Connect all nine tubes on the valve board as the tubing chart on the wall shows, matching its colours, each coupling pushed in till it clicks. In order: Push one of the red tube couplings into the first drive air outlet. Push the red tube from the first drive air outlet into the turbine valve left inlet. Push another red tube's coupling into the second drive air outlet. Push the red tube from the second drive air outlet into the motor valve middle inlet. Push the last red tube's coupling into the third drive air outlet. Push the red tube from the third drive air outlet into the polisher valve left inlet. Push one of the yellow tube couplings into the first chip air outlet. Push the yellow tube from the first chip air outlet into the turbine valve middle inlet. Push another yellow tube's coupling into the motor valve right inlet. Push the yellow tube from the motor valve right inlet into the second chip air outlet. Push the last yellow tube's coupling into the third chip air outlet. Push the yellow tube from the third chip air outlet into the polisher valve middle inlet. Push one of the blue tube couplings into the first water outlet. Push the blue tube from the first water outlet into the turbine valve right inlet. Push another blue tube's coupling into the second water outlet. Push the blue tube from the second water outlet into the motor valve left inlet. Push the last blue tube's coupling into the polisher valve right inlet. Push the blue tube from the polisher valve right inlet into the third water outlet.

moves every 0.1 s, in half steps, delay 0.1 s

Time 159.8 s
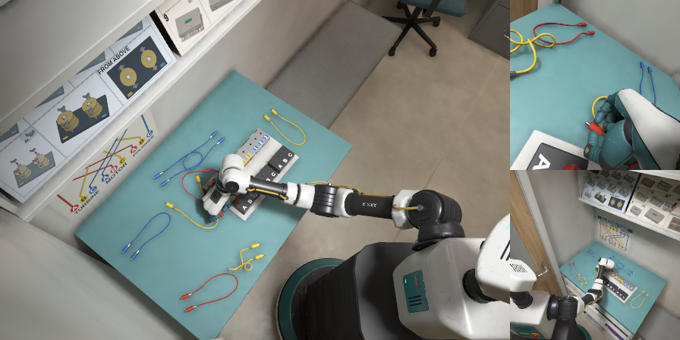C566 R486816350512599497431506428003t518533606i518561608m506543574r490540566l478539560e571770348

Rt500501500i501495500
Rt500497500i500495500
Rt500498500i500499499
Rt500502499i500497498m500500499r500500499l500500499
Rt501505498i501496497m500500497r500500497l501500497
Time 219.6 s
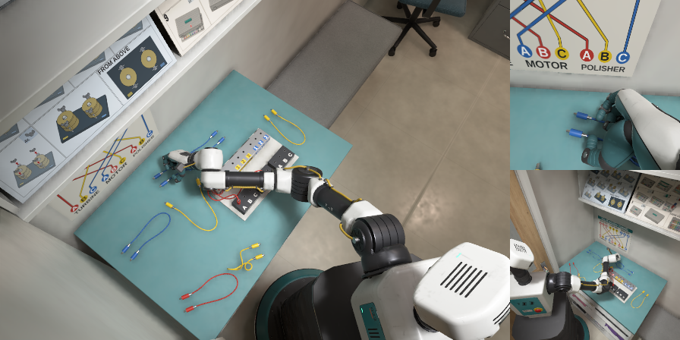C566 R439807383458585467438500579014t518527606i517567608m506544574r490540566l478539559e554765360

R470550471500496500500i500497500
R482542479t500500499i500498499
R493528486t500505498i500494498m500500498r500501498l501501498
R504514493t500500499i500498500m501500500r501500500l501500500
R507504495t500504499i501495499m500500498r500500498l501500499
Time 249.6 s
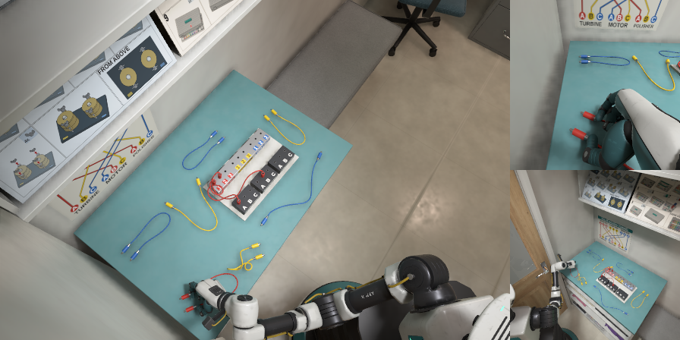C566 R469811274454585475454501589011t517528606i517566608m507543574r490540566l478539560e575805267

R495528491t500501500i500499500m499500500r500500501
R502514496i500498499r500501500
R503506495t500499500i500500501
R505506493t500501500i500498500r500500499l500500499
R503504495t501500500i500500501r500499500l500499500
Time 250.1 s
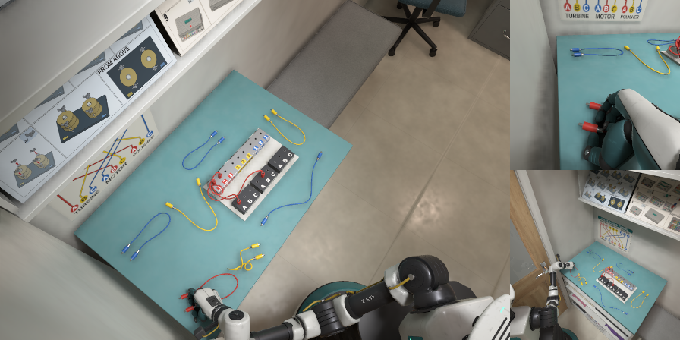C566 R466818271451585480463500593008t517530606i518564607m506543574r490541566l479539560e575804264

R503502497
hold
Rr500501500
Rl500501500
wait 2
Rt499505500i500495500
hold
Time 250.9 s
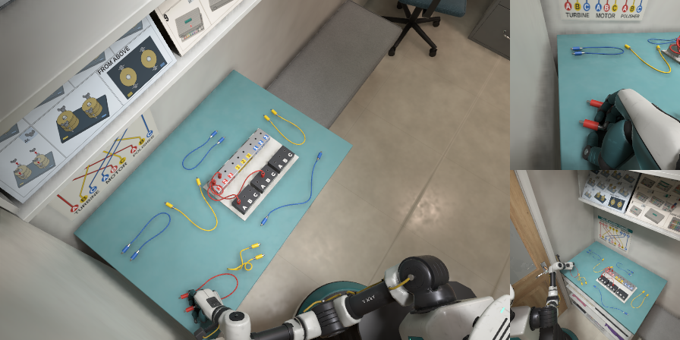C566 R466818270451585481463500593008t518530606i518563608m506543574r490541566l479539560e575804264

R503500497t500504500
Rt500502500i501495500
Rt500498500i500499500
Rt500500499i500497498m501500499r500500498l500500499
Rt500503498i500496497m501500497r500500497l500500497
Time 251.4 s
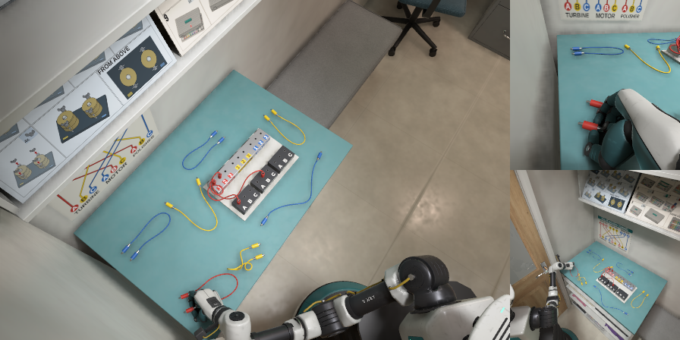C566 R467818270451585481463500593002t518534606i519559608m506543574r490541566l479539560e575804264

Rt501505498l501500497
Rt500506498i501495498m500500497r500500497
Rm500500497r500500497l501501498
R501498499m500500497l500500498
Ri501495498m500500497r500500497l500500498
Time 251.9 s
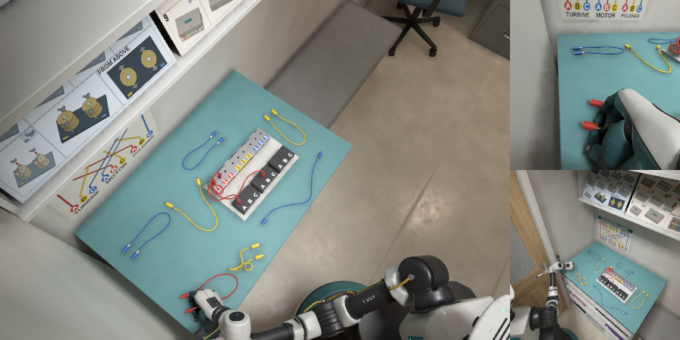C566 R467819270451585480463500593001t518535605i519558607m507543570r490541562l479540556e575804264

Rm500500497l500500498
R501496499m500500497r500501497l500501498
R501482499
R501460499m500501498r500501498l500501498
R503432500500500503500t500503499i500496499r499501498
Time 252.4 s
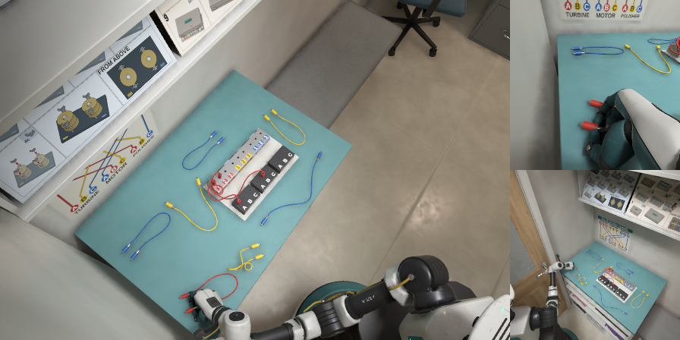C566 R466817270451585480463500593001t517535606i519558607m507543565r490541558l479541553e575804264

R505410503499498501500t500501500i500498500m500501499r499501499
R511390506496492504500m500500501r500501501l500500501
R514354501492486509500t501503499i501497499
R526362496497482505500t501504498i501496498r500500501
R518374500501478501500t500502499i500497499m500500501
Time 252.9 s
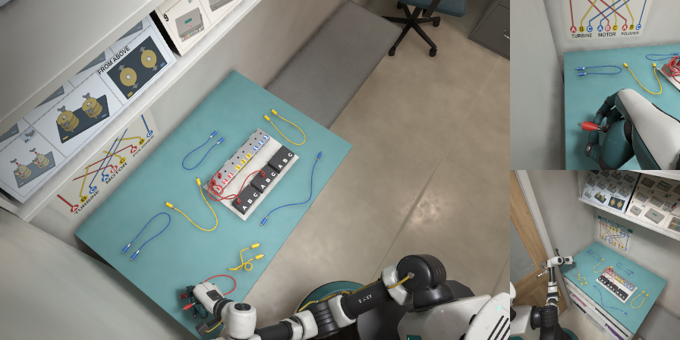C566 R468793271450583475457502590002t517534606i519558608m507544565r490542558l478541553e570799263

R506376500506476500500t500502499r500500501
R499374499508476501500i500498499m500500501r500500501
R493376501514472498500m500500501l501499501
R487380506519468497500
R473394521523464490500
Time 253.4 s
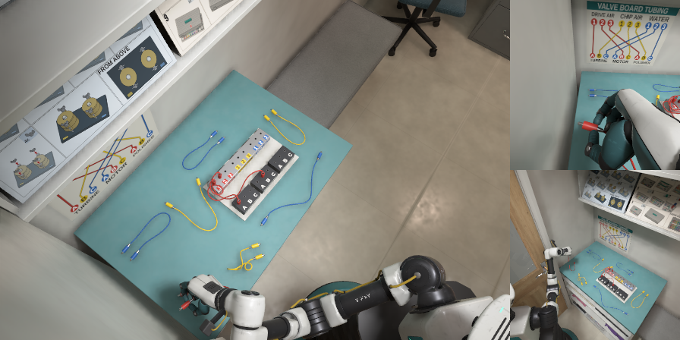C566 R469763271457585471439496579002t517534606i518558608m507544566r490542559l479541553e559786263

R464414535522462483500
R465436539518466476500
R475452535513470470500t501503498i501497498
R489464526510476469500t501504498i501496498m500500499r500500499l500501499
R498470518507482475500t501505498m500501498r500501498l500501498
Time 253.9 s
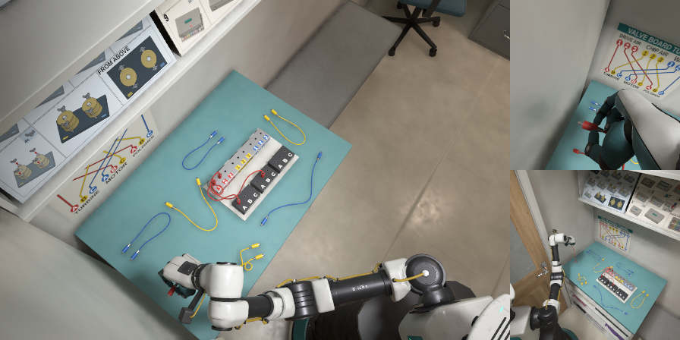C566 R462746280482595475418500557002t518534606i519558608m507544566r490542559l479540554e545762273

R502480509505490485500t500504498
Rt500502499i500498499r500500499
R504496499500500500500m500500501r500499501l500500501
Rm500499502
hold
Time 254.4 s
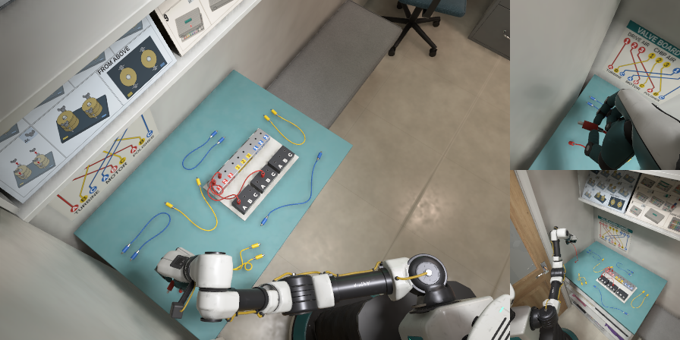C566 R462743282493597477415506552002t518534606i518558608m507545565r490542558l478541552e542752276

R503496497 B502499497
B508497490
B516494479
B523490467
B530487458
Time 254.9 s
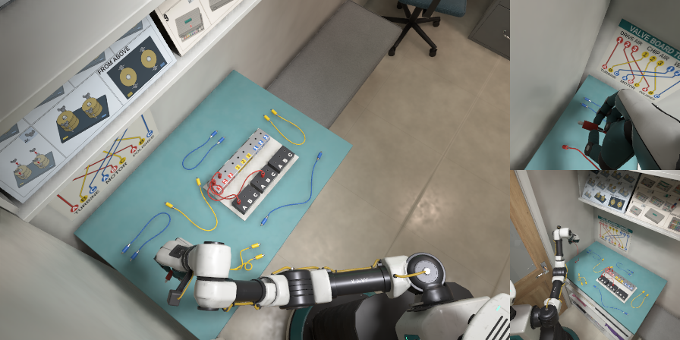C566 R460743290491597477417506556001t518534606i518558608m507544566r490542559l478541553e540752280

B535485451
B538483446
B540483444
B540483443
B538483446
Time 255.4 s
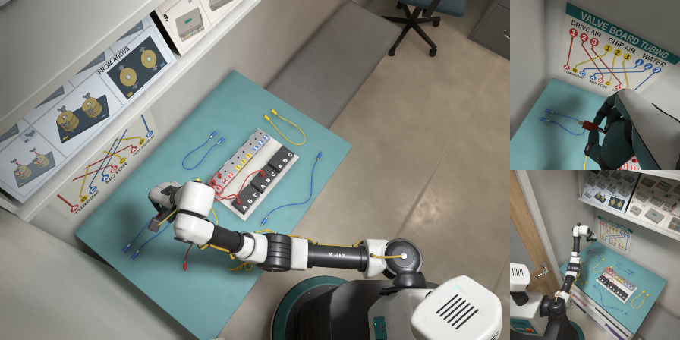C566 R450743331487597479430506571001t518534606i518558608m507544566r490542559l478541553e528752303

B534485452
B530487458
B523490467
B516494478
B508497489
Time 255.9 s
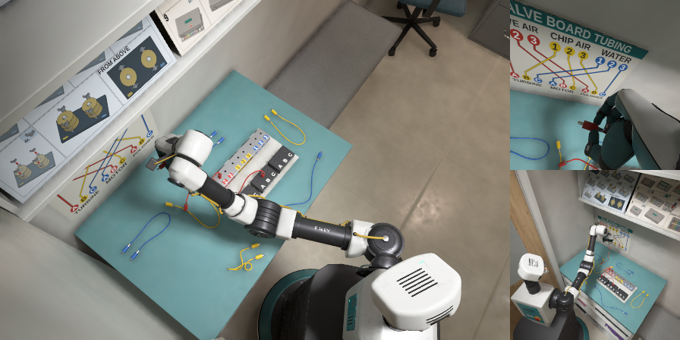C566 R448744365484597481442506581001t518534606i518558608m507544566r490542559l478541553e521752327

hold
hold
hold
hold
hold
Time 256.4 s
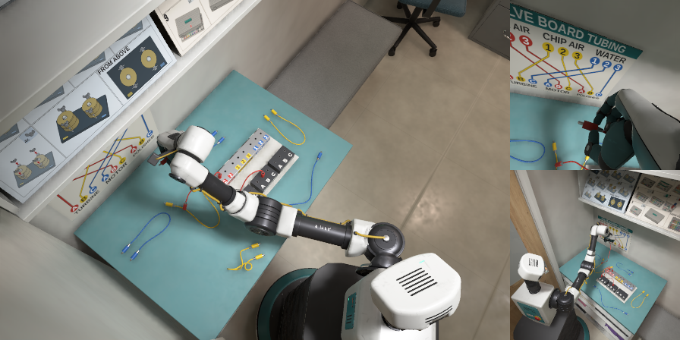C566 R449743367484597482443506582001t518534606i518558608m507544566r490542559l478541553e520752329

hold
hold
R504494495
hold
hold
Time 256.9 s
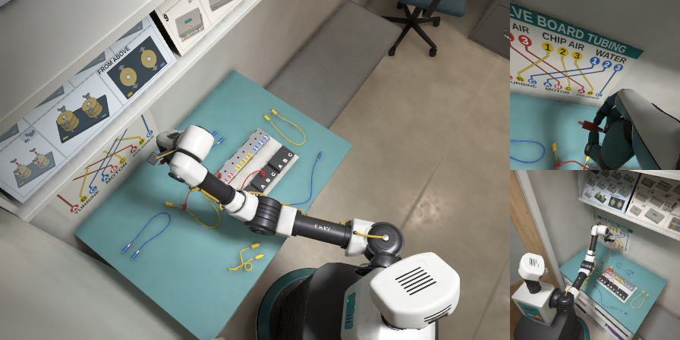C566 R449743367484597482443506582001t518534606i518558608m507544566r490542559l478541553e520752329

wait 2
R491494496503494503500
R479490493506488507500
R461488489508480510500
R449486486513474515500
R434482481518468519500
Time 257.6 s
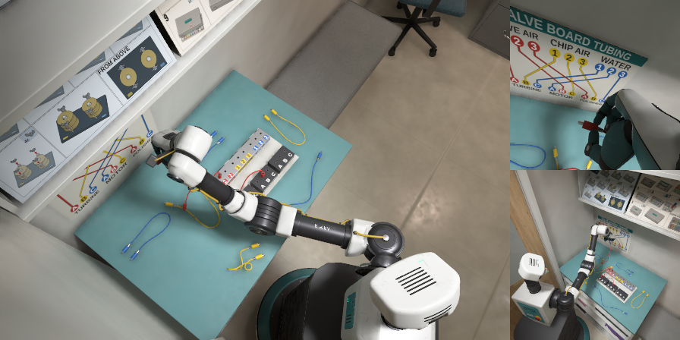C566 R444742366481597483437501577001t518534606i518558608m507544566r490542559l478541553e520751329

R423478476521462525500i501496498
R415472470526456530500t501503499
R410470466532454532500t501504499i501495498m500501499r500501499l500500499
R413468465536454532500t501504498i501495497m500501498r499501498
R420470468536456532500t501505498i501495497l500501498
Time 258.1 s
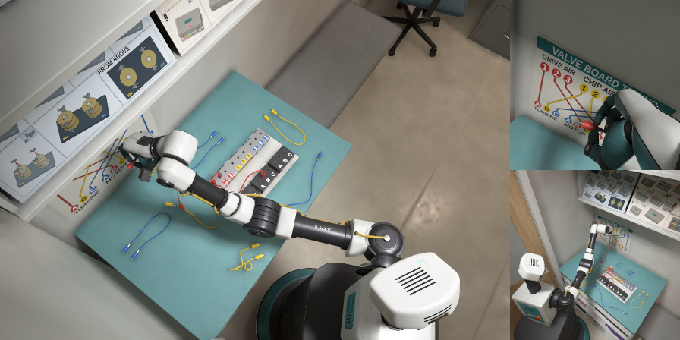C566 R424738361466594493417474550001t518534606i519557608m507544566r490542558l478541553e519747326

R437474478533464528500t500506497i501495497m500500498
R452478489529470524500i501494497r500500499
R469482506522474519500
R481488522518478515500
R500498538508478506500
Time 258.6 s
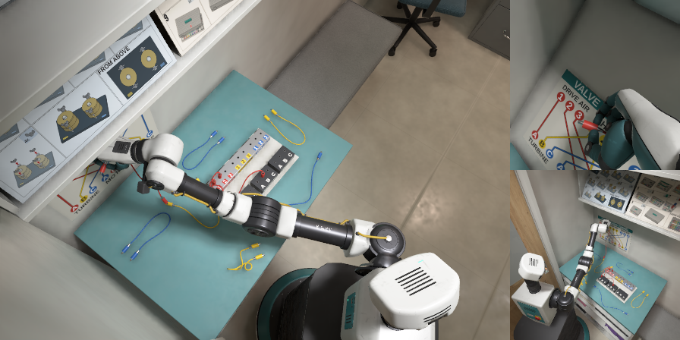C566 R408732357448585503416448513001t518534606i519557607m507545563r490543556l478542551e518741326

R517512545502478496500t500505498i500495498
R536524545498478486500i500496498
R551536539497478479500t500504499
R564550527498472471500t501503499i501497499m500500501r500500501l501499501
R576562517500466462500t501504498i501496498
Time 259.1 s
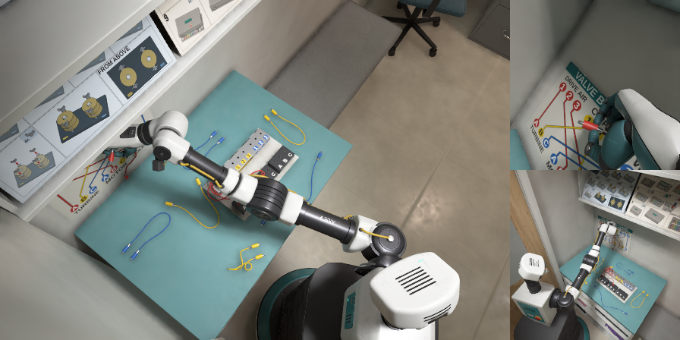C566 R412737368453588496412452496001t518534606i518557608m507545563r490543556l478542551e522734336

R586572504506460459500t501505498
R592578496511456457500t500506497i501495497m500500499r500500499
R592584491517454457500i501494497l500501499e506480511
R593582490522450457500t500506497r500501499
R590580491524448462500e495520502
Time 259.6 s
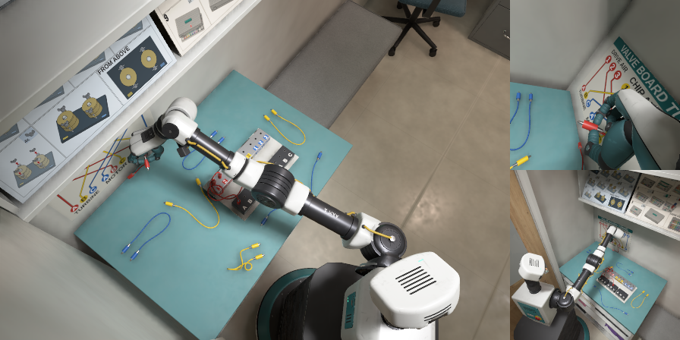C566 R433756370487599492408485463001t518534606i519557608m507545563r490542557l478541552e525728343

R583582496525446465500
R576582506526444472500e494540499
R566578519526442481500e495534502
R553578542523442497500e501554518
R542574563516446514500t501505498i501495498e515562535
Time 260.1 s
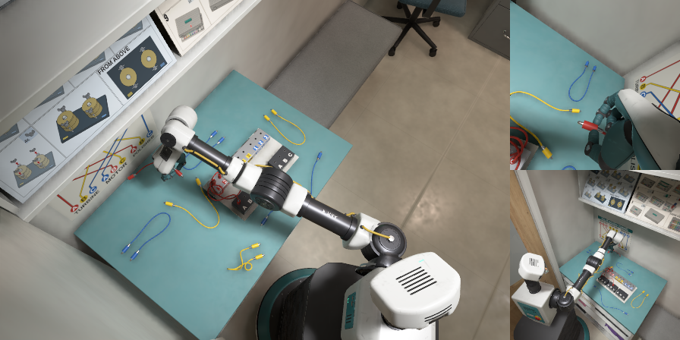C566 R452777373511598514436518426001t518535606i519557608m507545563r490543556l478542551e524734343

R529558571504458530500t501506497e529578553
R520536571494472541500t501505498
R519518564486478549500t501506497i501494497
R527506556484478554500
R540498547485474557500
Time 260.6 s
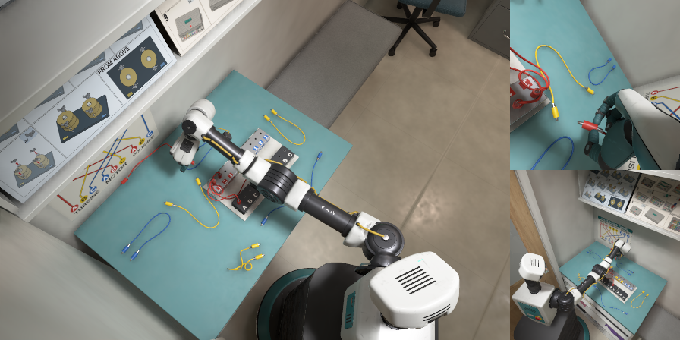C566 R457790390480597516460507409001t518535606i519557608m507545563r490543556l478542551e532752355

R553494533489470557500i500494497
R565494517494468557500
R578500498501464555500
R588504481506464553500
R588506466508468550500
